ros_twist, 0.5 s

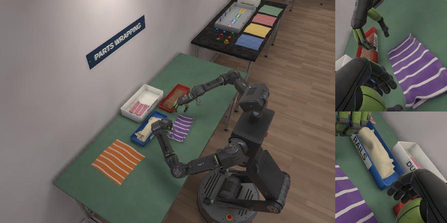R 540 -76 95, 12 8 -99, 81 57 14, 49, tips 15 15 124, 21 79 125, 4 79 125, -12 80 122, -28 82 109. L 516 131 94, 2 -13 -99, -13 98 -13, 27, tips 15 -26 124, 21 -68 125, 4 -68 125, -12 -68 122, -28 -70 109. Base. Camera -46 1022 1407, 37 -58 -73, -85 -53 -1

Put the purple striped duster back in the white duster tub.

right_twist: {linear: {x: -0.027, y: 0.046, z: -0.018}, angular: {x: -0.10, y: 0.08, z: 0.56}}
right_gripper: {position: 0.049}
right_thumb: {thumb_x: 0.000, thumb_y: 0.000, thumb_z: 0.000}
right_index: {index_x: 0.000, index_y: 0.000, index_z: 0.000}
right_middle: {middle_x: 0.000, middle_y: 0.000, middle_z: 0.000}
right_ring: {ring_x: 0.000, ring_y: 0.000, ring_z: 0.000}
right_little: {little_x: 0.000, little_y: 0.000, little_z: 0.000}
left_twist: {linear: {x: 0.000, y: 0.000, z: 0.000}, angular: {x: 0.00, y: 0.00, z: 0.00}}
left_gripper: {position: 0.027}
left_thumb: {thumb_x: 0.000, thumb_y: 0.000, thumb_z: 0.000}
left_index: {index_x: 0.000, index_y: 0.000, index_z: 0.000}
left_middle: {middle_x: 0.000, middle_y: 0.000, middle_z: 0.000}
left_ring: {ring_x: 0.000, ring_y: 0.000, ring_z: 0.000}
left_little: {little_x: 0.000, little_y: 0.000, little_z: 0.000}
cmd_vel: {linear: {x: 0.000, y: 0.000}, angular: {z: 0.000}}
